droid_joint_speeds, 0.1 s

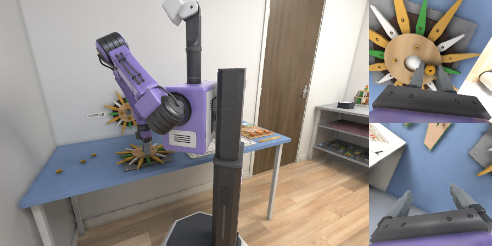R joints 105 82 68 126 -61 -100 77, 400 -319 77, 0 0 -100, 4 100 0, 94. L joints 140 -4 45 124 -40 -39 142, 314 11 46, 0 0 -100, -74 68 0, 32. Torso joints 628. Base. Camera -176 722 455, 34 -89 -29, -94 -35 -2

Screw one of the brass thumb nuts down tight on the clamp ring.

[0.00, -0.01, 0.00, 0.00, 0.00, 0.00, 0.00, 0.00, 0.06, -0.07, -0.05, -0.01, 0.17, 0.09, 0.12, 0.66, 0.000, 0.000, 0.000, 0.00]
